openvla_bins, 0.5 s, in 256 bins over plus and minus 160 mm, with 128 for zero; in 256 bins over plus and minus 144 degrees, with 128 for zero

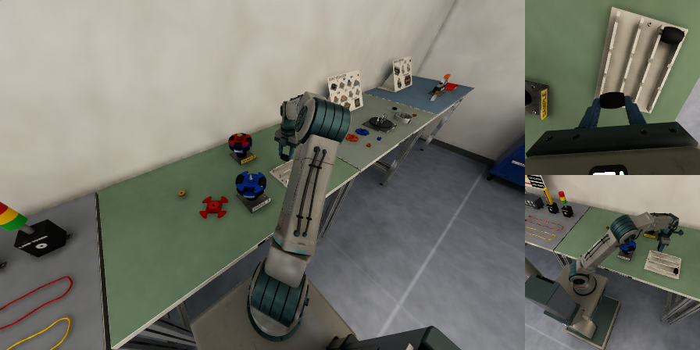R 113 -99 860, 0 72 69, 82 39 -41, 43. Base. Camera 633, 0 -73 -69

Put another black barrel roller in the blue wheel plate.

53 151 71 128 118 118 70 128 128 128
